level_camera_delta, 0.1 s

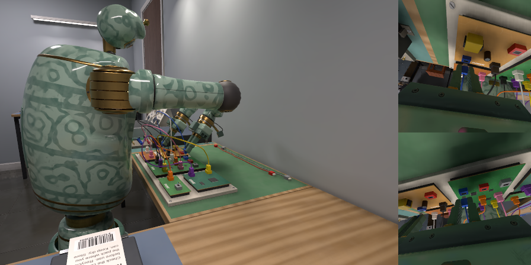R -47 254 922, -55 79 -26, 43 0 -90, 15. L -158 254 1041, -55 79 -26, 43 0 -90, 15. Base. Camera 1121, 0 20 98, 100 -1 0

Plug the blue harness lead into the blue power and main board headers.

R500501500500500500485 L500501500500500500485 B500500500
